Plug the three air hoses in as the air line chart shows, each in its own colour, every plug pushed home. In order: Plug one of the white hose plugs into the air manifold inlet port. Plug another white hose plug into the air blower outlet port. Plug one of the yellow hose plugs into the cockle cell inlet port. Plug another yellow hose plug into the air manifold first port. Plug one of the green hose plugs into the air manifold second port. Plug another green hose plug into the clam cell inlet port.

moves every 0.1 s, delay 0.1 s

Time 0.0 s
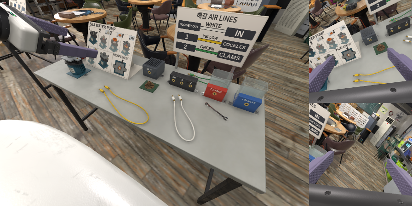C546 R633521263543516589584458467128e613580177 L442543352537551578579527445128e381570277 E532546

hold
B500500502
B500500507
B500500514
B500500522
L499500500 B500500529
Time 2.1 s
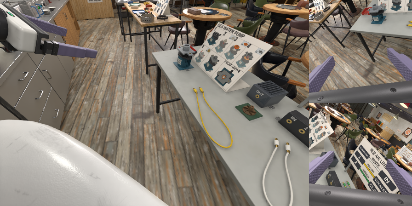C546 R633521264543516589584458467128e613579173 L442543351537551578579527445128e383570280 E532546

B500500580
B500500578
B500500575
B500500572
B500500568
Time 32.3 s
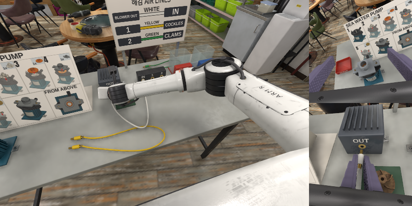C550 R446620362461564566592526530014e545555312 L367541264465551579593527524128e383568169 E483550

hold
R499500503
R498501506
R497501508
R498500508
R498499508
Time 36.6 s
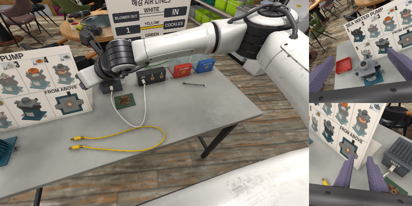C550 R435584334431564534554513583030e556530316 L367541264465551579593527524128e383568169 E483550

R478511447504476499500e487500499
R482522455504475499500e486504499
R487538467504475499500e486511499
R491550477503476499500e487514499
R495549484503479500500
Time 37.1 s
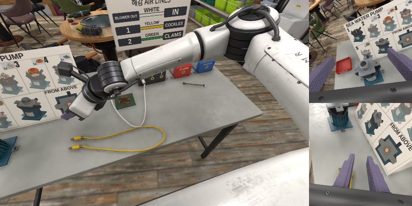C550 R425597309424565504510505599030e548530315 L367541264465551579593527524128e384568169 E483550

R497541489503482501500
R498535492503485500500e497539498
R498525494502489500500e503541498
R500516496501493500500e503528497
R500506498e501509499
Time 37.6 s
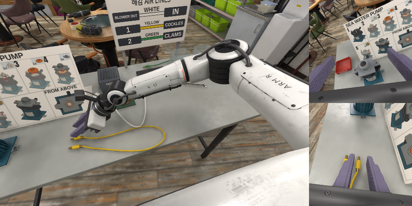C550 R423616304425564486482501598030e544545314 L367541264465551579593527524128e383568169 E483550

Re500500500
hold
hold
R499504500
R497510500501500500500
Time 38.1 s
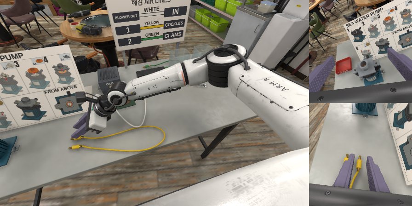C550 R423617304425565485481500598030e545548314 L367541264465551579593527524128e383568169 E483550

R495517499
R494521499500499500500
R495519499500499500500
R497514500
R499509500
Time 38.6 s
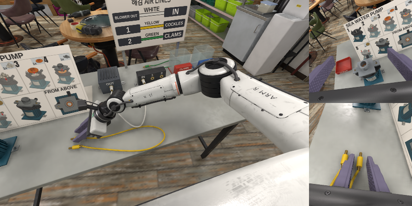C550 R421626303425565484479500598030e541555311 L367541264465551579593527524128e383568169 E483550

R500505500
hold
hold
R500500500500500500470
hold
hold
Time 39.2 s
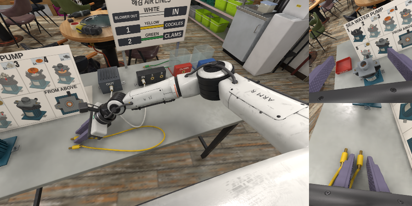C550 R420628303425565485480500598030e541557311 L367541264465551579593527524128e383568169 E483550

hold
hold
hold
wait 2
R500495500
R501488500
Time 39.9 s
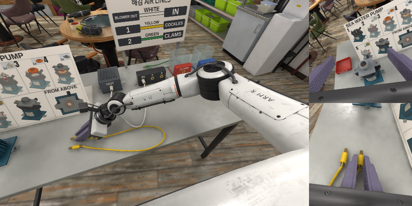C550 R420628303425565485480500598014e541557311 L367541264465551579593527524128e383568169 E483550

R504475501500502500500
R507462501499505500500
R512450502498508499500
R517445503498510499500e517445506
R523447508498510499500e526454503
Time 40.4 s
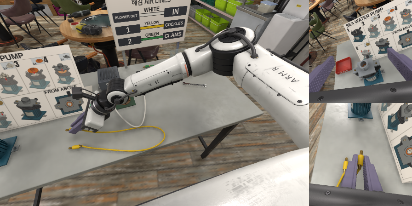C550 R425608304424565491489501599014e544539314 L367541264465551579593527524128e383568169 E483550

R530452513497511500500e534465501
R538459520497511500500
R543464526498511500500
R545466528498511500500
R546467529497511500500e549483489
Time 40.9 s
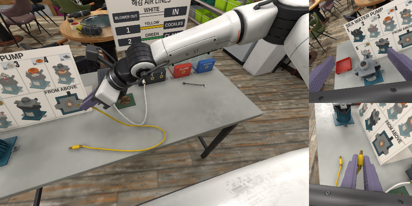C550 R442586313424564504508504600014e565521314 L367541264465551579593527524128e383568169 E483550

R547469529497511500500e548484485
R548471529498511499500
R549478530498511499500
R551486531497511500500
R554495532497511501500
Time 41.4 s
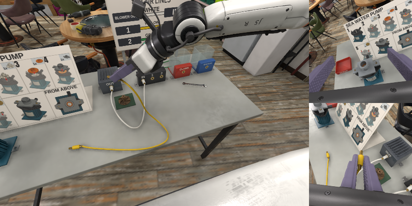C550 R468570329426565517529508595014e592514306 L367541264465551579593527524128e383568169 E483550

R556500533498511500500e540511477
R556503533498511500500e535510476
R555503533498511500500
R555504532498511500500
R556503532499511501500
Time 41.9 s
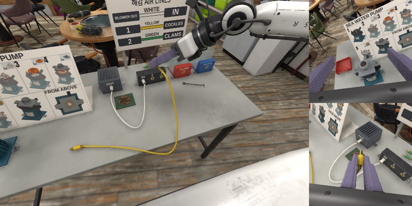C550 R499569347430565530548513587014e613521293 L367541264465551579593527524128e384568169 E483550

R556503533499512501500
R556503532498512500500
R555503532498511500500
R555504532498511501500e510506486
R552511531499511501500e508504488
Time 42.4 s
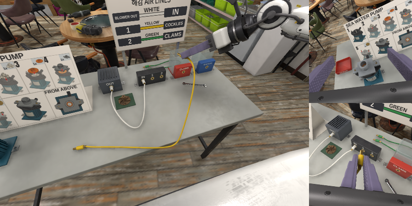C550 R533571367437565543567517573014e624529282 L367541264465551579593527524128e384568169 E483550

R548520530499511501500
R544531530499512501500
R541539528499512501500
R539542527499512501500
R538543528499511501500
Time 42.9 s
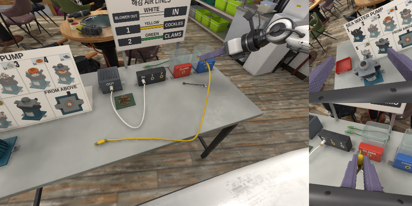C550 R558586383446564554580521556014e627532279 L367541264465551579593527524128e383568169 E483550

R538543528499511501500
R539543527499512501500
R539543527499512502500
R536541527500511502500
R528533526500509501500
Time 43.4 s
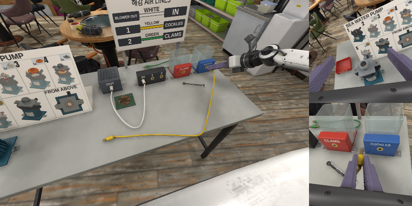C550 R580610398456564563589525537014e622539285 L367541264465551579593527524128e383568169 E483550

R518524523500506500500
R507513516500504500500
R500504510
hold
hold
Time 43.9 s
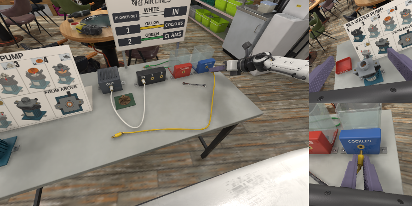C550 R586619407461564566592526530014e614547293 L367541264465551579593527524128e383568169 E483550

hold
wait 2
R500500501
R498500503
R496501505
R496501507
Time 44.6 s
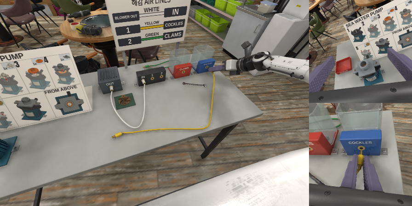C550 R586619408461564566592526530014e614547294 L367541264465551579593527524128e383568169 E483550

R497501508
R498500509
R497499509501500500500
R497498511503501500500
R496497513504501501500
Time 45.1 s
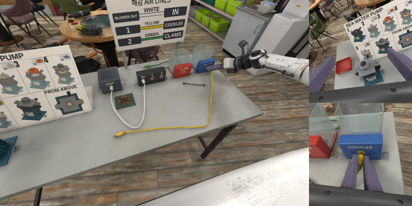C550 R584620412460564566592525530014e609549297 L367541264465551579593527524128e383568169 E483550

R497497512504502501500
R497497513505502501500
R497498513506502502500
R498498508505502502500
R499498505502502500500
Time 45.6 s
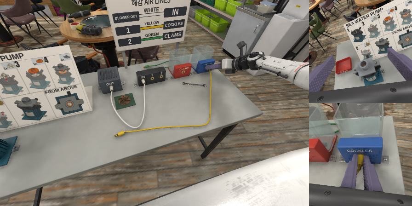C550 R583620415460560569592526531014e607552299 L367541264465551579593527524128e383568169 E483550

R500498501498501499500
R500498500498500500500
R500499498
hold
hold
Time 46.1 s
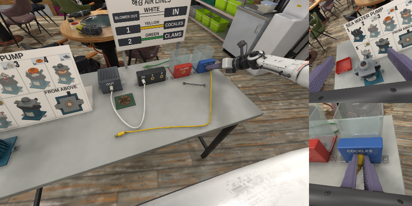C550 R584620414461562568592525530014e608550298 L367541264465551579593527524128e383568169 E483550

hold
R500499500
R499499502500500500514
hold
hold
R500499502500500500500
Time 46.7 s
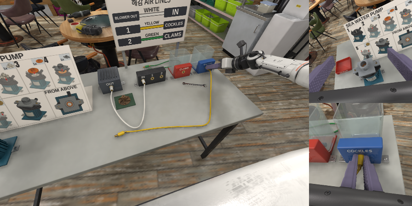C550 R583620414461562568592526530022e608551298 L367541264465551579593527524128e383568169 E483550

R500500500
R502497497
R504494495
R506488491e513486492
R506482485500499500503
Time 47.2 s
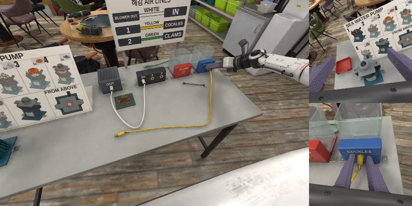C550 R584618413461562568592525530028e609549297 L367541264465551579593527524128e383568169 E483550

R498479479500495499500
R486479474500491499500
R471479470501487499500
R460479466501483498500
R454479464501481497500
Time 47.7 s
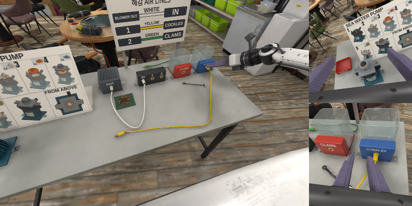C550 R576606399452562562587523544031e620540288 L367541264465551579593527524128e384568169 E483550

R452480463501480498500
R452483463501480498500
R452486463502480498500
R451491462502480499500e500495500 Le500500499
R450497461501481499500
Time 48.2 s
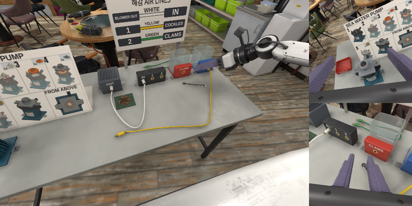C550 R553597381437563546569517571031e624537283 L367541264465551579593527524128e384568169 E483550

R450500461502481498500
R451503460502480498500
R451503460502480499500
R451502460502480500500
R451502460502481500500
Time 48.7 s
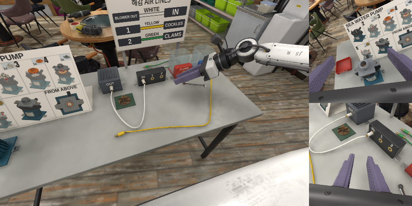C550 R525597359427564523539512591031e621536287 L367541264465551579593527524128e383568169 E483550

R452503460503481499500e483499520
R453506461503481500500e479500521
R454509462503481500500e476504522
R455515462503481500500e472509523
R456520463503481500500e469511523
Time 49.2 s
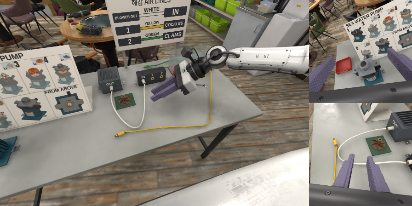C550 R496601335424564496499506600031e611537297 L367541264465551579593527524128e383568169 E483550

R457523463502481501500e464514523
R459523463502481501500
R462522466503482501500
R465520470503484501500
R475514479502489501500
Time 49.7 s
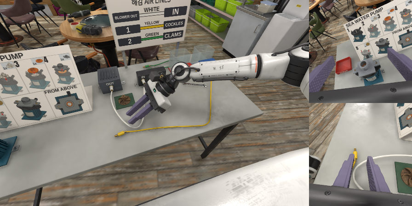C550 R475612316428564473467501594031e591545309 L367541264465551579593527524128e383568169 E483550

R485509487501494500500
R494504494
R499501499500499500500
hold
R500500500
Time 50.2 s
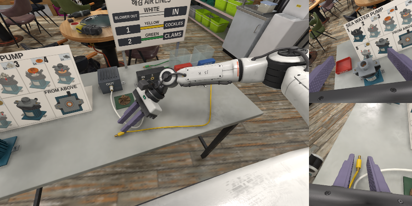C550 R468616310431564466455499589031e582549312 L367541264465551579593527524128e383568169 E483550

hold
R498505499
R497510499
R495517498500501499500
R494521497
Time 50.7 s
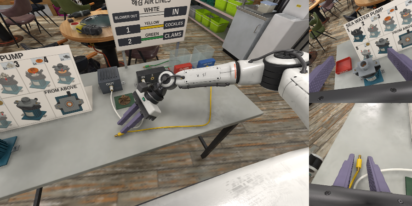C550 R466620309431564466455500590031e581550312 L367541264465551579593527524128e383568169 E483550

R496520497
R497515499
R499510500
R500505500
hold
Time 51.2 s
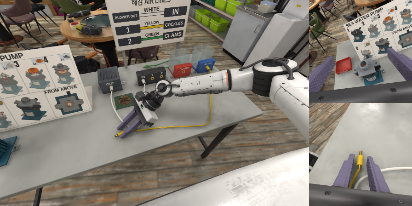C550 R465628308432565467456500590031e578555311 L367541264465551579593527524128e383568169 E483550

hold
R500500500500500500469
hold
hold
hold
hold
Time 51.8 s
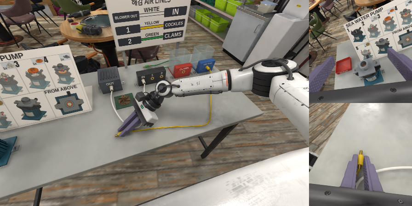C550 R465628308432565467456500590014e578556311 L367541264465551579593527524128e383568169 E483550

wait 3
R500496500
R500490501500501499500
R501478503499504499500e506480503
R502465505499508500500e511470503
R503454509498514499500
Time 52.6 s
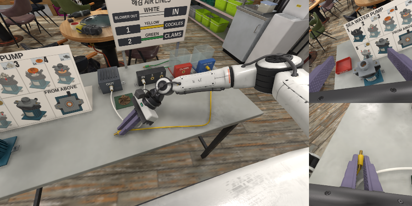C550 R465625308432565467457500590014e579551312 L367541264465551579593527524128e383568169 E483550

R504447511497519499500
R506443513496521499500
R507444515496522500500
R512454521496522500500
R518465529496523500500e509448482
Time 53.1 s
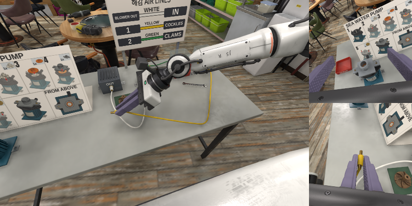C550 R468595315424565491493506600014e588524310 L367541264465551579593527524128e383568169 E483550

R525479539496523500500
R530491548496523500500
R534498552496523501500e514492489
R536500553497523501500e518502491
R536503552497523501500e515507494
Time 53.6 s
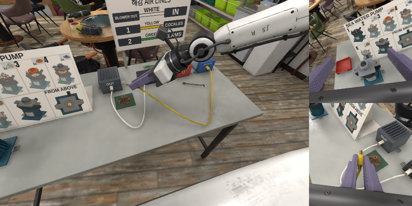C550 R480584335425565517532513594014e595507302 L367541264465551579593527524128e384568169 E483550

R533506548497523501500e514514497
R526516537498521501500e512526502
R519524528498519501500e511538505
R515533523498519502500e507548507
R514545518498521503500e502551507
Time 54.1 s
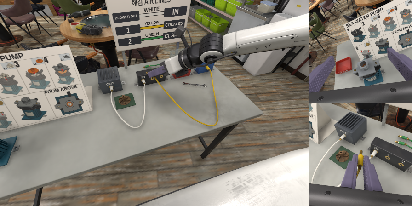C550 R497590359436565542566518573014e603519301 L367541264465551579593527524128e383568169 E483550

R511550517499522503500e495551508 Le500500500
R506547521499522503500e484547510
R502539525499520503500e478536511
R497527526500515502500e475525511
R495515523500509501500e479513509
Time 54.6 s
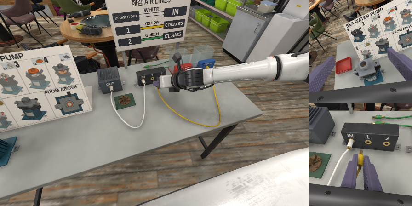C550 R503616372456564563589525537014e598543306 L367541264465551579593527524128e383568169 E483550

R495506515500504501500
R497502507
R499500503500501500500
hold
hold
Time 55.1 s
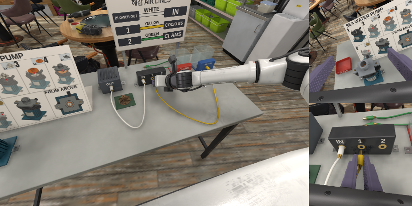C550 R501620380461563567592526529014e592547309 L367541264465551579593527524128e383568169 E483550

R498500502
R497500505
R496500507
R496500508
R497500509
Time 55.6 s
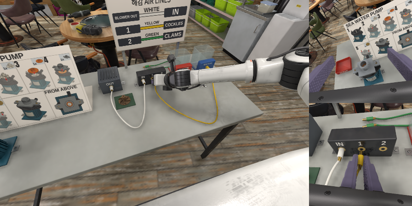C550 R501620381461564567592526529014e590547309 L367541264465551579593527524128e383568169 E483550

R498499510501500500500
R497498515503501501500
R496498519
R496497521505502501500
R496495523507502502500
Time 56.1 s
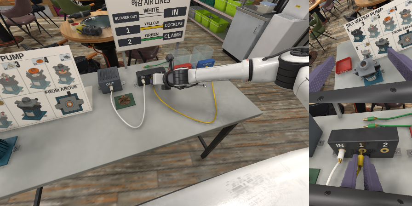C550 R499621384461564566592526529014e588548311 L367541264465551579593527524128e383568169 E483550

R496495522508502503500
R497494519508503502500
R499493514504502501500e496498502
R500493511499500500500e497489503
R500493509e498493502
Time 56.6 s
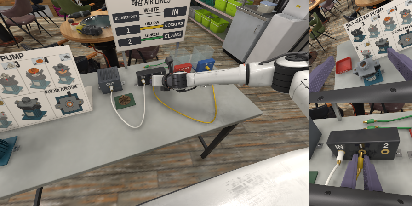C550 R498621385461561568592526529014e587549310 L367541264465551579593527524128e383568169 E483550

R500494507503501500500e500500500
hold
hold
hold
R500495502
R501495499501500501500
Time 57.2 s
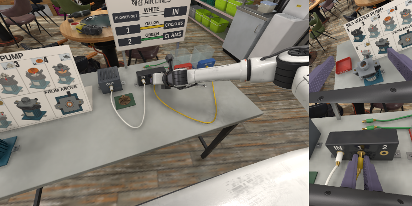C550 R499621385461563567592526529014e587547310 L367541264465551579593527524128e383568169 E483550

R502495494500500501500
R503496489500500500500
R504502488499500499500
R503502493
R501501496
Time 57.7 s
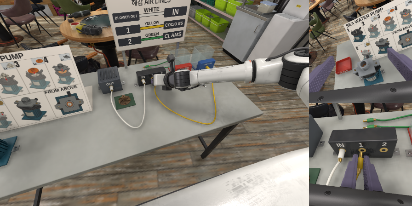C550 R500619382461563568592526529014e590547309 L367541264465551579593527524128e383568169 E483550

R501501498499500500500
hold
hold
R499500502498499499500
R499500503496498498500
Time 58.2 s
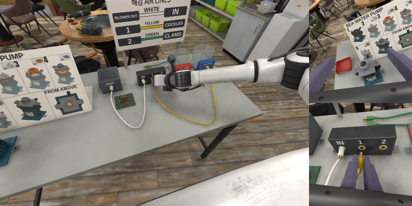C550 R501620380461564567592526529014e591547309 L367541264465551579593527524128e383568169 E483550

R498501504493498498500
R499501505491498498500
R499500505491498497500
R498500505492498497500e485481506 Le500500501
R498500505494498498500
